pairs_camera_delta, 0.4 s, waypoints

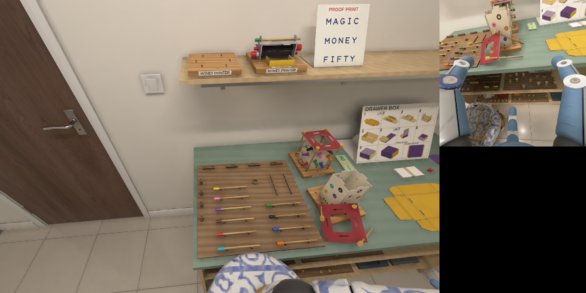R 619 393 507, -18 -34 93, 80 50 33, 141, tips 0 -79 147, 68 39 146, -68 39 146. Base. Head -2 43. Camera 1563, 0 -73 -68

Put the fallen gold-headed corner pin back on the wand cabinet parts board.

position x=-35 y=+44 z=+40 rotation rx=-0.4 ry=-9.4 rz=+10.2 grip=+1 thumb thumb_x=+0 thumb_y=+0 thumb_z=+0 index index_x=+0 index_y=+0 index_z=+0 middle middle_x=+0 middle_y=+0 middle_z=+0 | base forward=+0 left=+0 turn_left=+0.0
